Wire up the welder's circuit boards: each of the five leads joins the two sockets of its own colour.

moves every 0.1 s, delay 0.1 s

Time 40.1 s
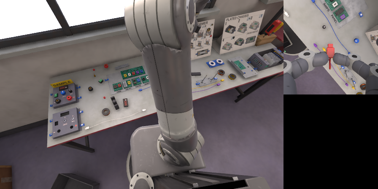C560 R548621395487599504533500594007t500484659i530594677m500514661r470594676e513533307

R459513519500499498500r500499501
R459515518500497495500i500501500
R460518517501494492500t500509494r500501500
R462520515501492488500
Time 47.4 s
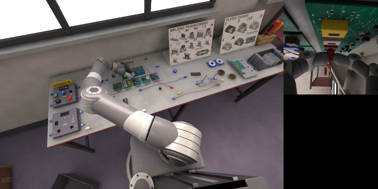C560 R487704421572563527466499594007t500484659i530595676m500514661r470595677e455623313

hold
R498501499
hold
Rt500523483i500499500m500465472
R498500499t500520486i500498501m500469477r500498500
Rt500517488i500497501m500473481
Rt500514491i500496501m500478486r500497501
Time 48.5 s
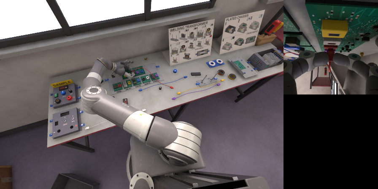C560 R487704421572563528466498594007t500484659i530593678m500514661r470592677e455622313

Rt500507495i500501499m500488493
Rm500489493
R498500499m500489494
Rr500501500
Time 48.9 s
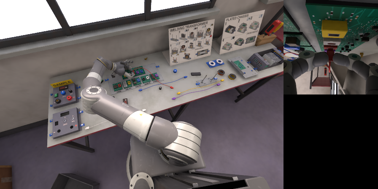C560 R487704421572564527466499594007t500484659i530593677m500514661r470594677e455622313

hold
Rt500505497m500493496
Rt500503498i500502499m500495497r500501499
Ri500503499m500494497r500502499
Rm500495497
Ri500504498r500504498
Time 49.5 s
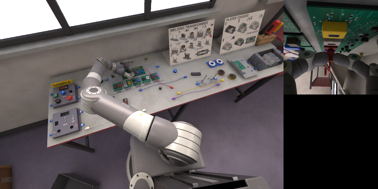C560 R486704421572564527465499594007t500484658i530596676m500514661r470596676e455622313

Ri500504498r500504498
Rt500501499i500501499m500498499r500501499
Rt500499500i500498501m500500501r500498501
Rt500498500m500502500
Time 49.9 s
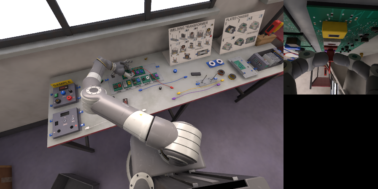C560 R486704421572564527465499594008t500484658i530598675m500514661r470598674e455622313

R500500500t500497500m500503500
Rt500495500i500501500m500505500r500501500
Ri500514492m500504500r500514492
Ri500517490r500517490
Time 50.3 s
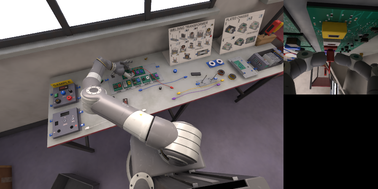C560 R486704421572564527465499594016t500479658i530600674m500519661r470601674e455622313

Ri500519487m500501499r500516490
Ri500515489r500514490
Rr500511491
Ri500507495r500508494
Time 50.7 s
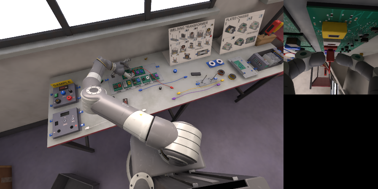C560 R486704421572564527465499594018t500478658i530620660m500519660r470620661e455622313

Ri500504497
R502496501i500502498
R504491502501499500500
R504488502i500503497
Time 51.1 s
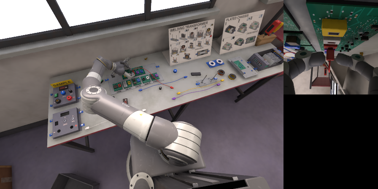C560 R487703421572563528465498594018t500478658i530621660m500519660r470624657e455621312

R503489501501499500500
R502493501i500505496
Ri500505496
Ri500503497
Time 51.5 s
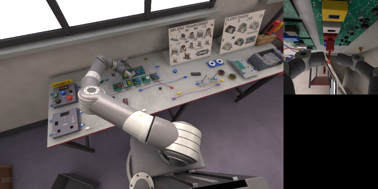C560 R488699422572563529464497593018t500478658i530624657m500519660r470624657e454619311

hold
Rt500501500i500500499m500499500
R501500500t500505500m500495500
hold
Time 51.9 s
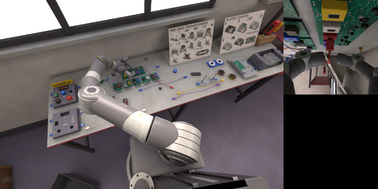C560 R488699422572563529464497593016t500479658i530620661m500518660r470624657e454619311

Rt500505500m500495500
Rt500504500m500496500
Rt500501499i500505496m500496498
Rt500508495i500502498m500485492r500496503
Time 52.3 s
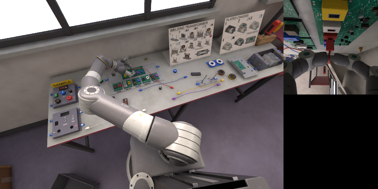C560 R488699422572563529464497593005t500484658i530620661m500512660r470624657e454619311

Rt500502498i500504496m500495498r500499500
Rt500507496i500501499m500491495r500496504
Rt500499502i500505496m500507504r500503497
Rm500508504
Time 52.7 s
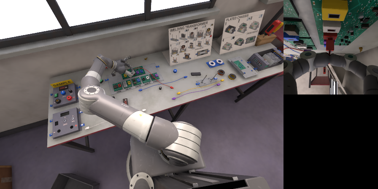C560 R488699422572563529464497593000t500487657i530619662m500507657r470622660e454619311

R500501500m500508505
R500502500i500504496m500502501
R501504500
R501505501i500503497m500498499
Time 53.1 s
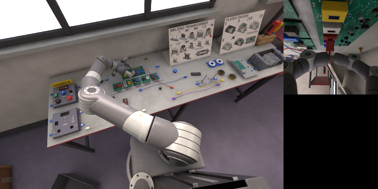C560 R488700422572563529464497593005t500486658i530622660m500513661r470624657e454620311

R501504501i500504496
hold
R500504500
Ri500505496
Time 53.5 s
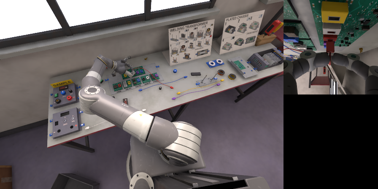C560 R488700422572563529464497593003t500486657i530622660m500512660r470624657e454620312

hold
Ri500503497
R501505501
R502507501
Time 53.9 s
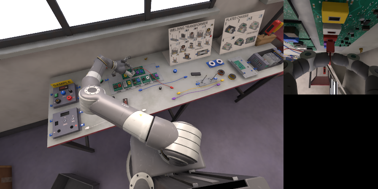C560 R488700422572563529464498593003t500486657i530625656m500512660r470624657e454620312

R502509501
R502510501t500498503i500499501
R501511501
R500511501
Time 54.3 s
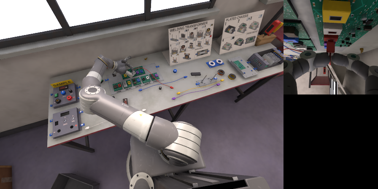C560 R489701423572563529464498593002t500486656i530625657m500512660r470624657e454621313

Rt500498504
R500508501
hold
Rt500497504
